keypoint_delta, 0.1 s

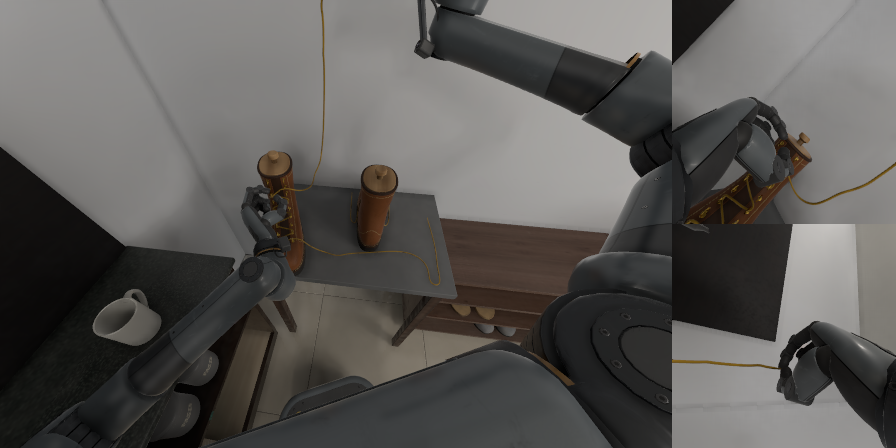R -27 4 483, -86 10 50, -49 -42 -76, 0, tips 17 41 108, 24 50 109, 6 45 65, -13 42 58. L -157 377 420, 31 -3 95, 92 26 -30, 3, tips 17 -32 107, 25 -61 109, 6 -43 75, -13 -41 66. Base. Camera 630, 0 76 65, 100 0 0

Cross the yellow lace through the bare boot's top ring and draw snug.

R493547502500507500500508500t502503498i500496498m500500500r500499501 L499488511517488491526490491t500501500i500500500m500500500r500501500
